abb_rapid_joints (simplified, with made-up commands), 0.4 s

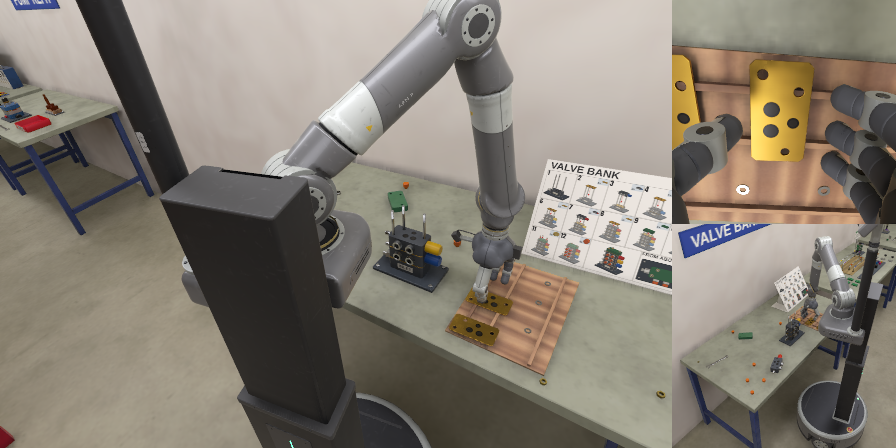R joints 46 50 -2 118 6 13 -48, 360 -328 65, 2 -1 -100, 98 -20 2, 66, tips 0 -45 175, 30 44 178, 0 44 178, -30 44 178. Torso joints 937. Base. Camera -457 -360 860, 71 40 -59, 41 -90 -12
MoveAbsJ [46.3,49.6,-1.7,118.5,5.9,12.9,-48.3], v10, fine, tool0;
g_MoveTo 65.6;
Set_thumb [0.0,-45.3,175.5];
Set_index [30.3,43.5,177.8];
Set_middle [0.0,43.6,177.8];
Set_ring [-30.3,44.1,178.0];
Set_torso [937.1];
Set_base [0.0,0.0,0.0];

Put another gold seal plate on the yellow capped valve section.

MoveAbsJ [45.9,53.2,-1.8,116.8,6.4,10.7,-47.3], v80, fine, tool0;
g_MoveTo 55.8;
Set_thumb [0.0,-40.8,175.5];
Set_index [30.3,39.0,177.8];
Set_middle [0.0,39.1,177.8];
Set_ring [-30.3,39.7,178.0];
